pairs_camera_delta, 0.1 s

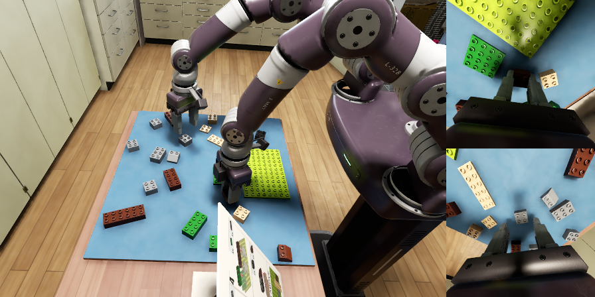R -116 -72 840, -8 72 69, -69 46 -56, 52. L 18 116 718, -6 73 68, 42 64 -64, 30. Base. Camera 1495, 7 -72 -69

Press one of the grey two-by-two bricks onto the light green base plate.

R: position x=+0 y=+0 z=+0 rotation rx=+0.0 ry=+0.0 rz=+0.0 | L: position x=+33 y=-21 z=+0 rotation rx=-0.7 ry=+7.9 rz=+7.3 grip=-30 | base forward=+0 left=+0 turn_left=+0.0
